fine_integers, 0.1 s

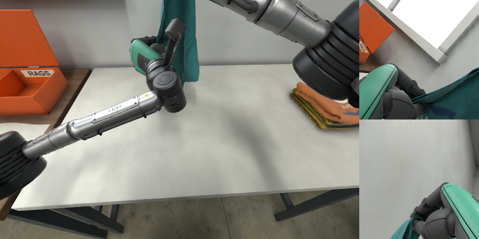R 644 -35 489, 85 -46 -25, 21 -13 97, 0, tips 16 39 125, 22 53 126, 4 49 126, -13 47 121, -27 49 110. L 629 27 247, 94 -31 -13, -32 -93 -18, 0, tips 16 -36 125, 23 -49 125, 5 -50 127, -13 -47 122, -28 -49 109. Base. Head -4 36. Camera 176 -6 422, 67 -6 -74, -7 -100 1
64431,-3477,48861,16282,9530,7575,0,1598,3921,12494,2152,5305,12641,415,4876,12582,-1282,4678,12141,-2710,4877,10955,62873,2706,24718,22268,-5613,20139,0,1553,-3557,12537,2283,-4936,12539,538,-4995,12673,-1288,-4652,12168,-2793,-4904,10947,0,0,0,-684,6300

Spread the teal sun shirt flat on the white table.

64405,-3088,48901,16275,9532,7582,0,1737,6438,11424,1966,3735,12001,479,4292,12245,-1282,4674,12142,-2703,4874,10956,62912,2518,24462,22018,-5473,20313,0,1783,-6271,11429,1949,-3588,11985,511,-4101,12225,-1287,-4644,12167,-2768,-4935,10947,-6,16,4,-686,6306
